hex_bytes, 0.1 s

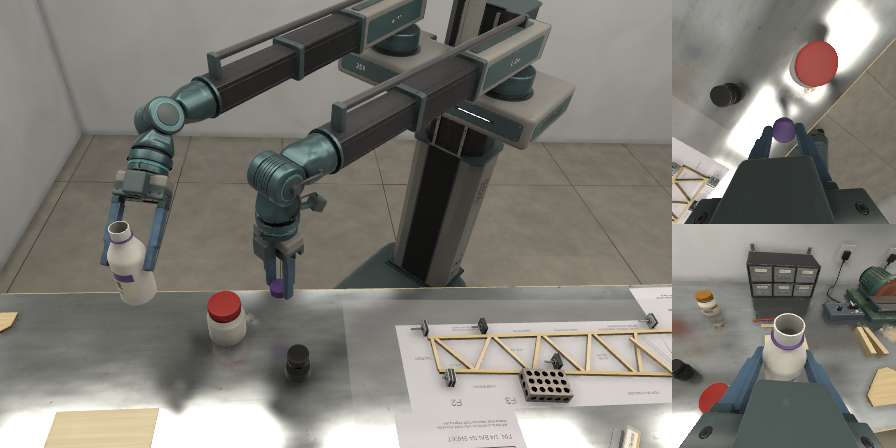R -286 559 510, -8 57 -82, -100 -1 10, 54. L -58 661 561, 0 100 0, -73 0 68, 33. Camera 772, 4 67 74, 100 -6 0

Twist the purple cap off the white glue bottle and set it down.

80080080080080080070F8008008008008008009E8
